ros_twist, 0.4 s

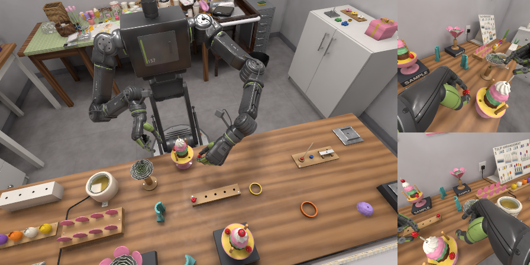R 490 -103 178, 48 51 -71, 73 -68 0, 18, tips 15 24 125, 15 71 126, 6 43 74, -10 40 66, -21 39 60. L 567 57 138, -38 -55 -74, -82 57 0, 5, tips 15 -32 124, 16 -59 125, 6 -45 63, -10 -42 56, -22 -42 51. Base. Camera 973 -14 820, -61 11 -79, 25 97 -6

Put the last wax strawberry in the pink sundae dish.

right_twist: {linear: {x: 0.000, y: 0.000, z: 0.000}, angular: {x: 0.00, y: 0.00, z: 0.00}}
right_gripper: {position: 0.018}
right_thumb: {thumb_x: 0.000, thumb_y: 0.000, thumb_z: 0.000}
right_index: {index_x: 0.000, index_y: 0.000, index_z: 0.000}
right_middle: {middle_x: 0.000, middle_y: 0.000, middle_z: 0.000}
right_ring: {ring_x: 0.000, ring_y: 0.000, ring_z: 0.000}
right_little: {little_x: 0.000, little_y: 0.000, little_z: 0.000}
left_twist: {linear: {x: -0.053, y: -0.032, z: -0.052}, angular: {x: -0.01, y: 0.00, z: -0.26}}
left_gripper: {position: 0.000}
left_thumb: {thumb_x: 0.000, thumb_y: 0.000, thumb_z: 0.000}
left_index: {index_x: 0.000, index_y: 0.000, index_z: 0.000}
left_middle: {middle_x: 0.000, middle_y: 0.000, middle_z: 0.000}
left_ring: {ring_x: 0.000, ring_y: 0.000, ring_z: 0.000}
left_little: {little_x: 0.000, little_y: 0.000, little_z: 0.000}
cmd_vel: {linear: {x: 0.000, y: 0.000}, angular: {z: 0.000}}
